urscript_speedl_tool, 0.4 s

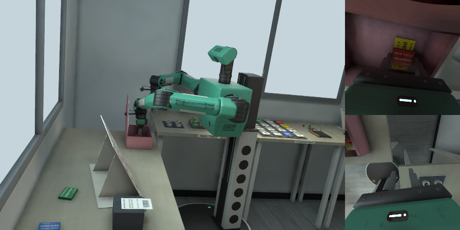R -65 591 2254, 1 100 0, -28 0 96, 36. L -134 708 2031, 0 100 1, -17 -1 98, 59. Base. Camera 737, 3 26 97, 99 -12 0

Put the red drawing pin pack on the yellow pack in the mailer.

speedl(in_tool([0.000, 0.000, 0.000, 0.00, 0.00, 0.00]), a=5) # right
rq_move(172) # right
speedl(in_tool([0.000, -0.001, 0.000, 0.00, 0.00, 0.00]), a=5) # left
rq_move(87) # left
set_base([0.000, 0.000, 0.000])
